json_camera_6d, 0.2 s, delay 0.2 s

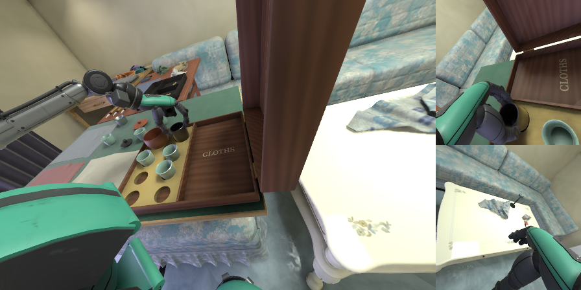R 357 15 -43, 28 70 66, 61 -66 44, 96, tips 15 -12 123, 21 106 124, 4 106 125, -13 107 122, -28 104 102. L -133 -58 481, 28 70 66, -75 59 -31, 44, tips 15 -16 124, 24 -73 125, 6 -76 125, -10 -43 56, -22 -41 51. Base. Head 42 25. Camera 1064, -28 -69 -66
{"right": {"position": [0.357, 0.015, -0.043], "rotation": [-0.743, -0.282, 0.607, 0.609, -0.660, 0.439], "gripper": 0.096, "thumb": [0.015, -0.012, 0.123], "index": [0.021, 0.106, 0.124], "middle": [0.004, 0.106, 0.125], "ring": [-0.013, 0.107, 0.122], "little": [-0.028, 0.104, 0.102]}, "left": {"position": [-0.133, -0.058, 0.481], "rotation": [0.607, 0.409, -0.682, -0.745, 0.590, -0.310], "gripper": 0.044, "thumb": [0.015, -0.016, 0.124], "index": [0.024, -0.073, 0.125], "middle": [0.006, -0.076, 0.125], "ring": [-0.010, -0.043, 0.056], "little": [-0.022, -0.041, 0.051]}, "base": [0.000, 0.000, 0.000], "head": [0.732, 0.436]}

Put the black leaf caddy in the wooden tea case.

{"right": {"position": [0.357, 0.015, -0.043], "rotation": [-0.743, -0.282, 0.606, 0.609, -0.660, 0.439], "gripper": 0.096, "thumb": [0.015, -0.012, 0.123], "index": [0.021, 0.106, 0.124], "middle": [0.004, 0.106, 0.125], "ring": [-0.013, 0.107, 0.122], "little": [-0.028, 0.104, 0.102]}, "left": {"position": [-0.131, -0.054, 0.485], "rotation": [0.607, 0.409, -0.682, -0.746, 0.589, -0.311], "gripper": 0.029, "thumb": [0.017, -0.034, 0.121], "index": [0.023, -0.064, 0.124], "middle": [0.006, -0.066, 0.123], "ring": [-0.010, -0.043, 0.055], "little": [-0.021, -0.041, 0.051]}, "base": [0.000, 0.000, 0.000], "head": [0.731, 0.436]}
